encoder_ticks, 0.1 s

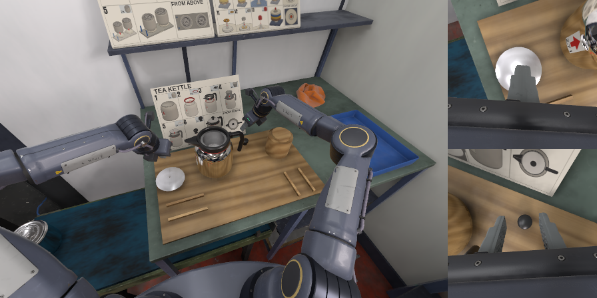R joints 30 62 55 59 121 -60 -18, 698 -240 134, 37 25 -90, 56 -83 0, 45. L joints 27 42 59 101 107 -57 43, 545 124 179, 41 -11 -91, -27 -96 0, 0. Torso joints 588. Base. Head -10 48. Camera 52 -14 720, 66 -12 -74, -18 -98 0
2384,2749,2678,2717,3425,1361,1848,45,2358,2529,2714,3198,3268,1403,2539,0,588,0,0,2048,1930,2591

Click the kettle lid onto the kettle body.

2382,2746,2679,2714,3427,1356,1848,45,2355,2533,2707,3201,3260,1408,2551,28,588,0,0,2048,1929,2591
